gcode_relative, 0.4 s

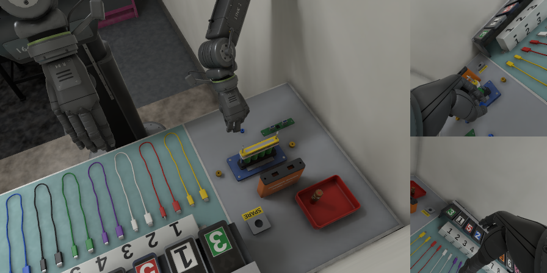R 468 74 379, 0 0 -100, 100 0 0, 81, tips 13 -10 103, 18 89 104, 3 90 105, -11 90 102, -24 88 86. L 412 344 102, 0 1 -100, -100 -1 0, 3, tips 13 -30 104, 20 -45 106, 5 -46 105, -9 -35 47, -18 -35 43. Base. Camera 805 148 774, -50 16 -85, 39 92 -6

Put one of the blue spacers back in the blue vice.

T2 G91 G1 X61.6 Y-1.1 Z21.9 A0.0 B0.0 C0.0 S0.0
